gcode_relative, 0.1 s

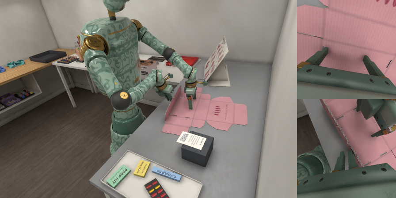R 381 -29 65, 23 33 -92, 94 -34 11, 11. L 517 34 15, 8 0 -100, -2 -100 0, 109. Base. Camera 690 -937 671, -39 76 -52, 92 38 -13

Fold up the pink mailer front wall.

T1 G91 G1 X-11.7 Y-15.7 Z-1.0 A-1.7 B-3.4 C4.5 S0.0
T2 G91 G1 X0.0 Y0.0 Z0.0 A0.0 B0.0 C0.0 S110.0
